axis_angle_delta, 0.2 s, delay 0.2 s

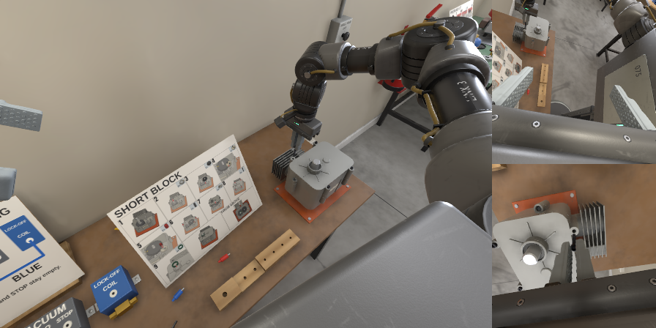R 540 -449 227, 1 0 -100, 97 24 1, 8. L 331 68 664, -13 -81 -56, -97 -3 26, 110. Base. Camera 118 -36 806, 57 -30 -77, -47 -88 0

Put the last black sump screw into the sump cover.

right position: 0.0 0.0 -2.3; rotation: 0.10 -0.05 0.99 4.6; gripper: 0.0
left position: 0.0 0.0 0.0
base: 0.0 0.0 0.0
